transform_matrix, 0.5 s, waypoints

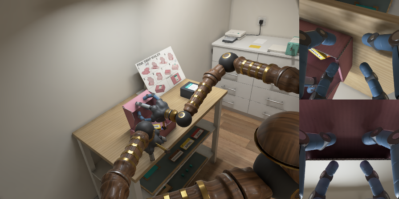R 832 5 976, 100 3 -7, 3 71 71, 69, tips 0 -46 179, 46 0 178, 4 43 177, -43 -3 177. L 668 139 865, 37 -41 -83, -66 51 -55, 72, tips 0 46 179, 46 0 179, 0 -46 179, -46 0 179. Base. Camera 57 703 1683, 60 -59 -54, -74 -67 -10
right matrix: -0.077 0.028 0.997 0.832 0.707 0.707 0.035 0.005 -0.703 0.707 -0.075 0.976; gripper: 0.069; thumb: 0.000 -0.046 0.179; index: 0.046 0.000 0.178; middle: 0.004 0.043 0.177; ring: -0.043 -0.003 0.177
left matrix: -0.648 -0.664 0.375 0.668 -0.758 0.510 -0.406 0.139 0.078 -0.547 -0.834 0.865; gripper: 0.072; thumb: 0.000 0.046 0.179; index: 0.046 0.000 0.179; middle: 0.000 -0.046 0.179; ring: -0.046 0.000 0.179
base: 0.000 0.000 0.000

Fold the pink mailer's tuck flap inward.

right matrix: -0.187 0.148 0.971 0.811 0.701 0.712 0.026 -0.001 -0.688 0.686 -0.237 1.026; gripper: 0.068; thumb: 0.000 -0.047 0.179; index: 0.047 0.000 0.179; middle: 0.001 0.043 0.178; ring: -0.041 -0.003 0.177
left matrix: -0.645 -0.680 0.350 0.667 -0.760 0.520 -0.390 0.140 0.083 -0.518 -0.852 0.856; gripper: 0.058; middle: 0.000 -0.033 0.175
